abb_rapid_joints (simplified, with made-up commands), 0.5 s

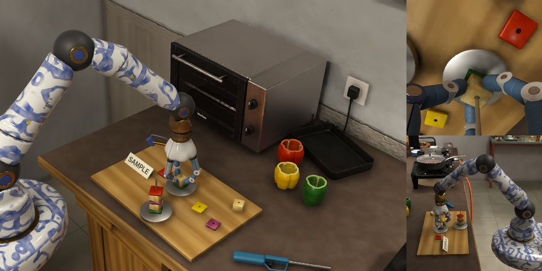R joints 3 37 -19 98 15 47 -29, 528 -144 56, 2 -1 -100, 100 0 2, 23, tips 0 -17 143, 19 8 144, -19 8 144. Torso joints 588. Camera -309 -1024 1058, 59 57 -57, 71 -70 5
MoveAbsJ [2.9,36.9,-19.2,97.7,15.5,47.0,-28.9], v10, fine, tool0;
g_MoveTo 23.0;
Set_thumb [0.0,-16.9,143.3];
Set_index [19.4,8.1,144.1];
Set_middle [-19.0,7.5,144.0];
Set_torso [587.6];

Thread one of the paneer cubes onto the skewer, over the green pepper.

MoveAbsJ [2.8,36.8,-19.2,97.5,15.2,47.7,-28.7], v10, fine, tool0;
g_MoveTo 31.6;
Set_thumb [0.0,-23.4,144.1];
Set_index [24.3,11.9,144.6];
Set_middle [-24.0,11.2,144.6];
